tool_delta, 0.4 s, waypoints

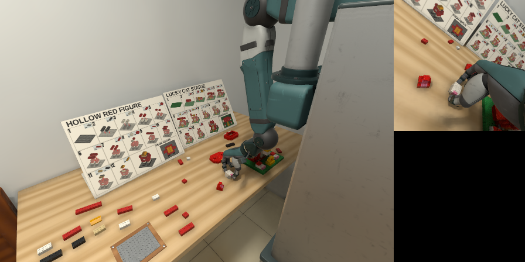R 119 510 592, -7 100 -4, -56 0 83, 21, tips 15 22 124, 15 72 126, 6 44 74. Base. Camera 533, -1 47 88, 100 3 0

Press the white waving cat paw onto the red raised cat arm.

R500500500500500500491t500505500i500494500m500500501 B500500500
